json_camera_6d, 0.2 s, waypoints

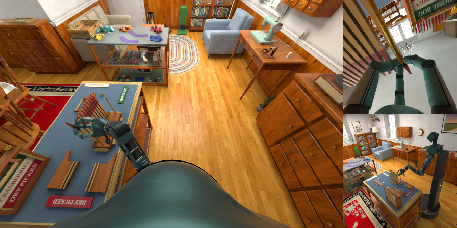R -441 60 569, -100 -3 3, -3 0 -100, 7, tips 0 -7 151, 16 9 152, -8 4 150. Base. Camera 1583, 0 -59 -81
{"arm": {"position": [-0.441, 0.060, 0.569], "rotation": [-0.032, 1.000, 0.002, -0.025, 0.001, -1.000], "gripper": 0.007, "thumb": [0.000, -0.007, 0.151], "index": [0.016, 0.009, 0.152], "middle": [-0.008, 0.004, 0.150]}, "base": [0.000, 0.000, 0.000]}

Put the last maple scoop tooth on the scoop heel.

{"arm": {"position": [-0.441, 0.064, 0.583], "rotation": [-0.028, 0.999, -0.019, -0.032, -0.020, -0.999], "gripper": 0.000, "thumb": [0.001, -0.003, 0.149], "index": [0.004, 0.001, 0.146], "middle": [-0.002, 0.005, 0.148]}, "base": [0.000, 0.000, 0.001]}
